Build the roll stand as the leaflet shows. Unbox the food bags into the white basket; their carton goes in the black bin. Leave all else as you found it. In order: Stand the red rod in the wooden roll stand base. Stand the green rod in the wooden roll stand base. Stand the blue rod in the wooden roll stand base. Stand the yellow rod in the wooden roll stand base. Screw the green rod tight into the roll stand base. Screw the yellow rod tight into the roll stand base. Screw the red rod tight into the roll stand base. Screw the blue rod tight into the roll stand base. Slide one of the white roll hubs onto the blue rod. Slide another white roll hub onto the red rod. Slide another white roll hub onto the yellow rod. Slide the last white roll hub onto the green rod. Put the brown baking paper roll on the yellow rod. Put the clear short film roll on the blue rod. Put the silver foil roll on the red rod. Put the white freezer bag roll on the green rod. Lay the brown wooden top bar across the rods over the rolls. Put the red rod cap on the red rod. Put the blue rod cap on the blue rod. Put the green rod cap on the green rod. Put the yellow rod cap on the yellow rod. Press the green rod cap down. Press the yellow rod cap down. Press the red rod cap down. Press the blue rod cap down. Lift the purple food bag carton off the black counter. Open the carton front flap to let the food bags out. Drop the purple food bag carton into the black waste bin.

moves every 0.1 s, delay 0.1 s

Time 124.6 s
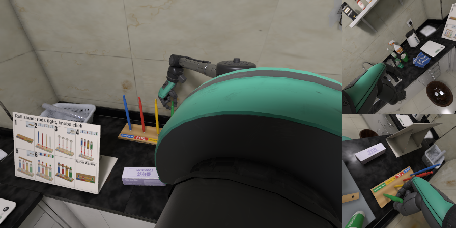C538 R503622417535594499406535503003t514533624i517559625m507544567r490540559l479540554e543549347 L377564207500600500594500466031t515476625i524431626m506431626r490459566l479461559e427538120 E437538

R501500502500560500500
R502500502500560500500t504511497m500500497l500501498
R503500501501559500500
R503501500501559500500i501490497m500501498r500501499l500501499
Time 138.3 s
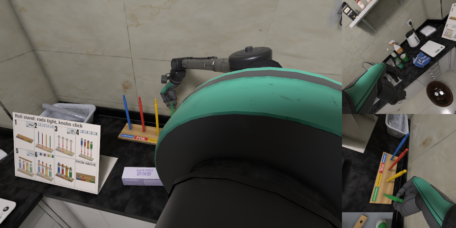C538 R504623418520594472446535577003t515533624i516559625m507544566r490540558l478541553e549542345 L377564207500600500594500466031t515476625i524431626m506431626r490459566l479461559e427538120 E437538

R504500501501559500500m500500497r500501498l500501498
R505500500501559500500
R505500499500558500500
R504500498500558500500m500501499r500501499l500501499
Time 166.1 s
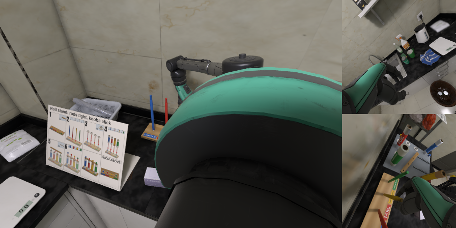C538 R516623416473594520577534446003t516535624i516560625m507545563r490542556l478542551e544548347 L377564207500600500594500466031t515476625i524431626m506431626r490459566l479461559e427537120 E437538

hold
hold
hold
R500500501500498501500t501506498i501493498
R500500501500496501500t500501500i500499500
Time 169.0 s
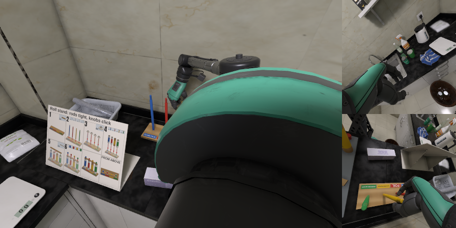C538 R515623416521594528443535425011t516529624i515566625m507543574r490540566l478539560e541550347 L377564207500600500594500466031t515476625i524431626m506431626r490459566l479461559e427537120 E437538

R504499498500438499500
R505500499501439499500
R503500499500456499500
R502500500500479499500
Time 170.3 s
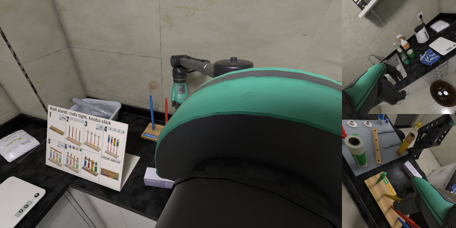C538 R515623416500594535502535406005t515532625i515560626m507543574r490540566l478539560e539551348 L377564207500600500594500466031t515476625i524431626m506431626r490459566l479461559e427537120 E437538

R498500500500530500500t501510497i501494497m500500499r500501499l501500498e500497500
R498500501500544501500t501514496i501490496m500500497r500500497
R497499502500553501500t502514496l501500497
R497499502500558501500m500500497r500500497
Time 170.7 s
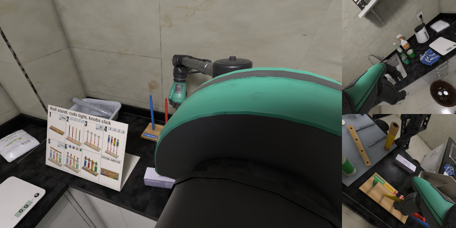C538 R515623416519594529451535420003t514534624i516559625m507543571r491540563l479539557e539550348 L377564207500600500594500466031t515476625i524431626m506431626r490459566l479461559e427537120 E437538

R498499502500559500500m500500497r500500497l501500497
R498500502500560500500i502490497m500500497r500500497
R498500503501560500500m500500497r500500497l500500498
R499500503501560501500t504512497m500500497r499500497l500500498
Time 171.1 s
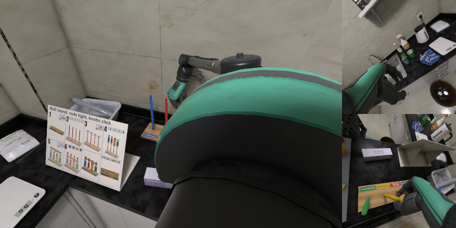C538 R515623417534594509410535475003t514534624i516559625m507544568r491540560l480539555e546545346 L377564207500600500594500466031t515476625i524431626m506431626r490459566l479461559e427537120 E437538

R500500503500560501500
R501500503500560500500t504512496i501490497m500500497r500501498l500501498
R502500502500559500500
R502500501501558500500
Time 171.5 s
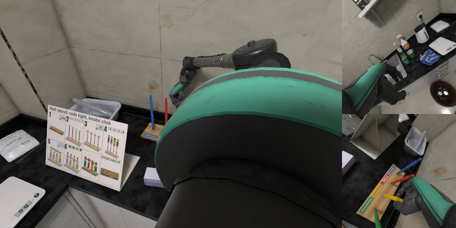C538 R515623417527594479427535559003t514534624i516560625m507544564r490540557l479540552e552536344 L377564207500600500594500466031t515476625i524431626m506431626r490459566l479461559e427537120 E437538

R502500501500557500500m500501498r499502499l500501499
R502500501500557500500e504491497
R503500500500557499500
R503500499500558499500
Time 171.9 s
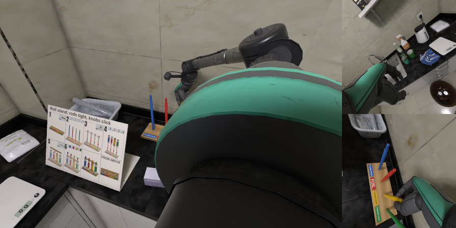C538 R516622418506594467483534593003t514534624i516560625m507545563r490542556l478541551e553531343 L377564207500600500594500466031t515476625i524431626m506431626r490459566l479461559e427538120 E437538

R502500499500559499500
R502500498500559499500t505512497r500501499l500501500
R502500498500559499500
R502500497500560500500
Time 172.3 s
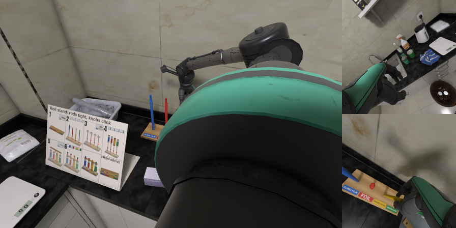C538 R516622417477594476564533569003t514534624i516560625m507545562r490543556l478542551e552534344 L377564207500600500594500466031t515476625i524431626m506431626r490459566l479461559e427538120 E437538

R501500497500560500500
R500500497499560500500
R499500497499560500500
R499500497500559500500
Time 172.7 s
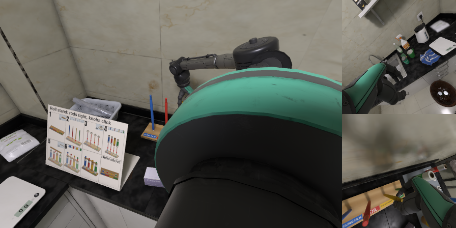C538 R516622417466594499594534507003t515535624i516560626m507545562r490543556l478542551e548542346 L377564207500600500594500466031t515476625i524431626m506431626r490459566l479461559e427538120 E437538

R498500497500558500500
R498500497499541500500
R499500499499518500500
Rt503510497i501491497
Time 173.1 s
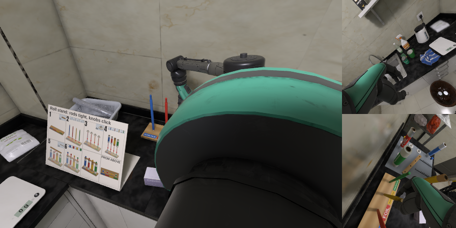C538 R516623416473594520578534447003t516535624i516560626m507545562r490543556l478542551e544549347 L377564207500600500594500466031t515476625i524431626m506431626r490459566l479461559e427538120 E437538

Ri501490497
Rt502509497i501491497
R500500501500499500500t501504499i501496499
R500500501500497500500t500499500i500501500
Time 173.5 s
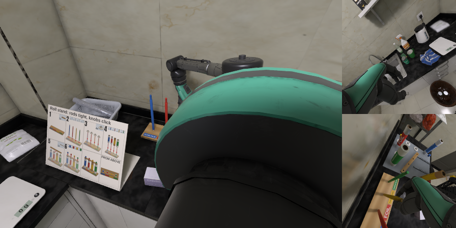C538 R516623416473594520578533447003t516534624i515561626m507545562r490543556l478542551e544549347 L377564207500600500594500466031t515476625i524431626m506431626r490459566l479461559e427538120 E437538

R500500501500491500500t500499500i500501500
R501500501500483500500t500498500i500501500
R501500502500467500500t500498500i500502500
R501500503500451500500t500496500i499504500
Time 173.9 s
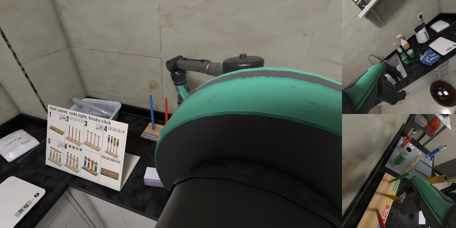C538 R516623417469594512589533468007t516532625i515563626m507545562r490543556l478542551e546546346 L377564207500600500594500466031t515476625i524431626m506431626r490459566l479461559e427538120 E437538

R501500504500441500500
R500500503500439500500t500497500i500501500m500500502r500499501l500499501
R499499503500439500500r500499502l500500503
R498499503500439500500m499500505r500500505l500499504
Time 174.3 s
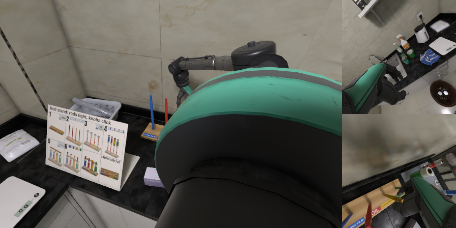C538 R516623417470594484583534545012t516528625i515566626m507545564r490542557l478541552e551536345 L377564207500600500594500466031t515476625i524431626m506431626r490459566l479461559e427538120 E437538

R497499503500439500500t499500500m500497506r500499504l501497504
R497500502500439500500m500499507r500498506l501498505
R497500501500440499500m500500505r500499505
R497499500500441500500m499501504r500500504
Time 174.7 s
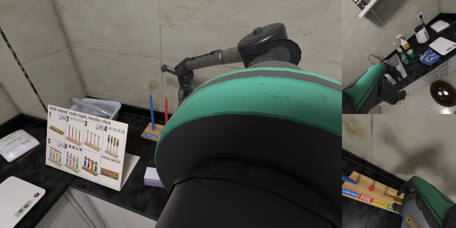C538 R516623417494594467520534592011t515528625i515566626m507543571r490540564l478539558e553531344 L377564207500600500594500466031t515476625i524431626m506431626r490459566l479461559e427538120 E437538

R497499499500441500500r500500502l501500501
R497499499500441500500
R497500498500441500500
R497500498500441500500
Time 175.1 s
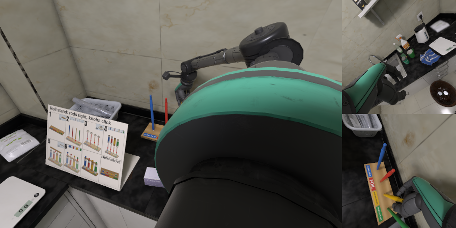C538 R515622417518594470454535582011t515528625i515566626m506543573r490540566l479539559e553534344 L377564207500600500594500466031t515476625i524431626m506431626r490459566l479461559e427538120 E437538

R497500498501441500500m500500501
R498500497501439500500
R499500496500438500500
R500500496500438500500
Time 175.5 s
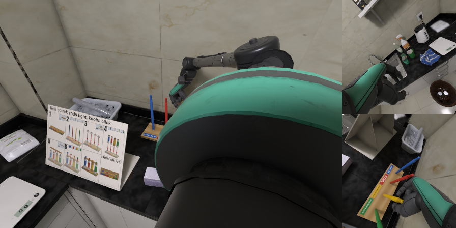C538 R515623417534594494408535520011t515528625i515566626m506543574r490540566l479539559e549541345 L377564207500600500594500466031t515476625i524431626m506431626r490459566l479461559e427538120 E437538

R501500496500438500500
R502500497500438499500
R503500497500439499500
R503500498500439499500
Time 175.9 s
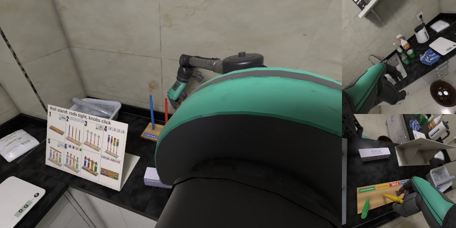C538 R515623416527594522426535442011t515528625i515566626m506543574r490540566l479539559e541549347 L377564207500600500594500466031t515476625i524431626m506431626r490459566l479461559e427538120 E437538

R504500498500439499500e488502502
R504499499500439499500
R504499500500452499500
R502500500500474499500
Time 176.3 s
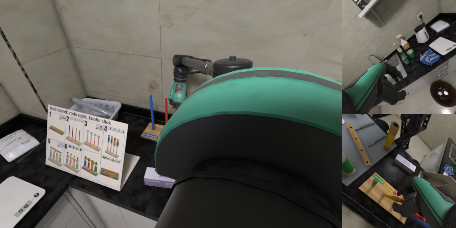C538 R516623416502594535495535406011t515528625i515566626m506543574r490540566l479539559e539550348 L377564207500600500594500466031t515476625i524431626m506431626r490459566l479461559e427538120 E437538

hold
hold
hold
Rt500505500i500494500
R500499499500501500500
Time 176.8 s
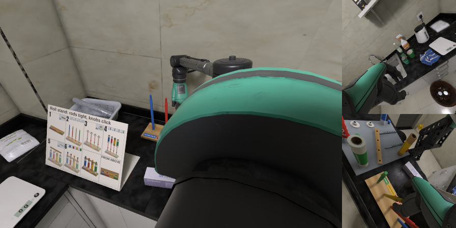C538 R516623416498594535508535407011t515529625i515566626m506543574r490540566l479539559e538550348 L377564207500600500594500466031t515476625i524431626m506431626r490459566l479461559e427538120 E437538

R500499499500502500500t500505500i500493500
R500500500500502500500t500505500i501493500
R499500500500504501500t501504498i501495498
R499500500500508501500t501508497i502491496m500500498r500500498l500500499
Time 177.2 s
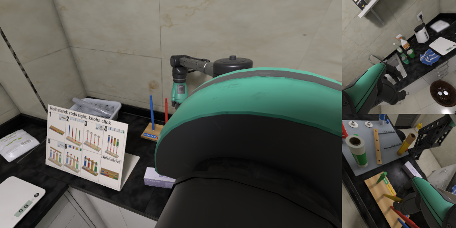C538 R516623416499594534506534406004t515532625i515560627m506543574r490540566l479539559e539550348 L377564207500600500594500466031t515476625i524431626m506431626r490459566l479461559e427538120 E437538

R499500501500518500500t501513496i502488495m500500497r500500497l500500497
R498499501500530500500m500500497r500500497
R497499500501543500500m500500497r500500497l501501497
R497500501501553500500t502511496m500500497r500500497
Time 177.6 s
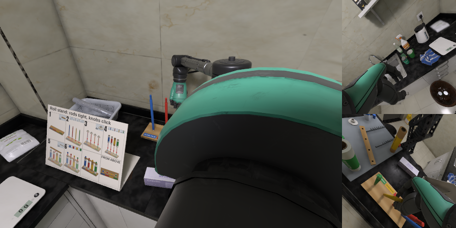C538 R515623416510594533476535409003t514534624i516559625m506543571r490540562l479539556e539550348 L377564207500600500594500466031t515476625i524431626m506431626r490459566l479461559e427538120 E437538

R497500502500558501500m500500497r500500497l501501498
R498499502500560501500t503511497m500500497r500500497l500500498
R498499503500560501500
R499499503500560500500m500500497r500501498l500500498
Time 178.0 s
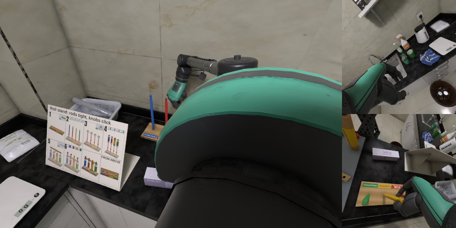C538 R515623416531594516417535456003t514533624i516559625m506544568r490540559l479540553e544547346 L377564207500600500594500466031t515476625i524431626m506431626r490459566l479461559e427538120 E437538

R500500503500560500500
R501500502501560500500m500500497r500501498l500501499
R501500502501560500500
R502500502500559500500
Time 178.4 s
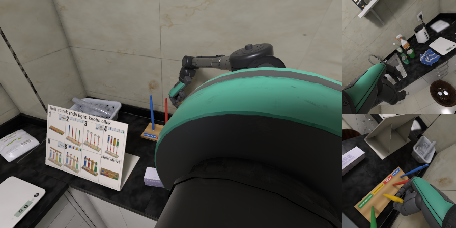C538 R515623417533594488413535534003t514533624i516559625m506544565r490541557l479541552e551538345 L377564207500600500594500466031t515476625i524431626m506431626r490459566l479461559e427538120 E437538

R502500501500558500500t504512497m500501498r499501499l500501499
R503500500500557500500
R503500500501557500500e504489498
R502500499500557500500
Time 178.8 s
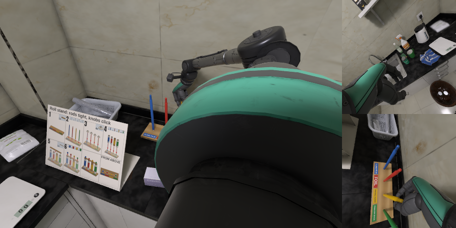C538 R516623417513594469465534587003t514534624i516559625m506545562r490542556l478542551e553532343 L377564207500600500594500466031t515476625i524431626m506431626r490459566l479461559e427537120 E437538

R502500499500558499500
R503500498500559499500
R502500497500560499500
R502500497500560500500t505511496r500501500
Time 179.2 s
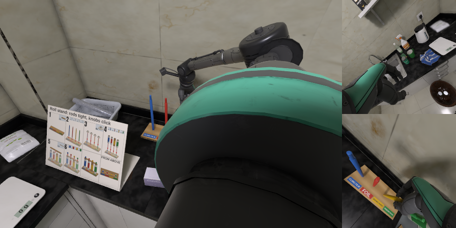C538 R516623417482594472549533581003t514534624i516560626m506545562r490542556l478542551e552532344 L377564207500600500594500466031t515476625i524431626m506431626r490459566l479461559e427537120 E437538

R501500497500559500500
R501500497500559500500
R500500496499560500500
R499500496499560500500
